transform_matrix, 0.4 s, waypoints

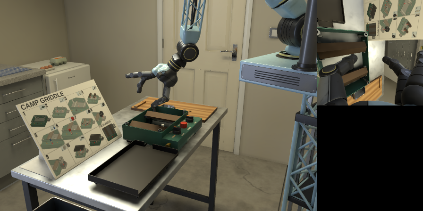R 542 383 201, 50 40 -77, 78 19 60, 72, tips 0 -49 176, 30 125 157, 0 47 178, -30 124 157. Base. Camera -452 1228 611, 70 -64 -33, -68 -74 -1
matrix: -0.386 0.778 0.496 0.542 0.898 0.194 0.395 0.383 0.211 0.598 -0.773 0.201; gripper: 0.072; thumb: 0.000 -0.049 0.176; index: 0.030 0.125 0.157; middle: 0.000 0.047 0.178; ring: -0.030 0.124 0.157
base: 0.000 0.000 0.000

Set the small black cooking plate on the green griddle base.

matrix: -0.387 0.778 0.495 0.541 0.898 0.194 0.396 0.384 0.212 0.597 -0.773 0.201; gripper: 0.128; thumb: 0.000 -0.085 0.178; index: 0.030 0.098 0.174; middle: 0.000 0.080 0.180; ring: -0.030 0.097 0.174
